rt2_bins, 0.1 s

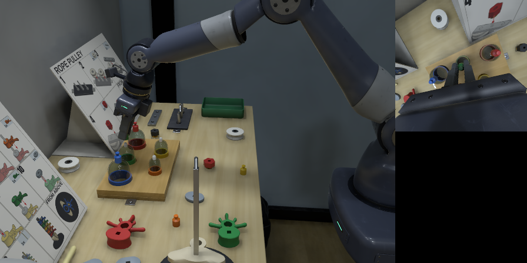R 699 -101 110, 32 -6 -95, -15 -99 1, 16. Base. Camera 424 756 558, 9 -89 -45, -100 -10 0

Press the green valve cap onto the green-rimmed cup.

0 128 129 128 128 128 128 237 128 128 128
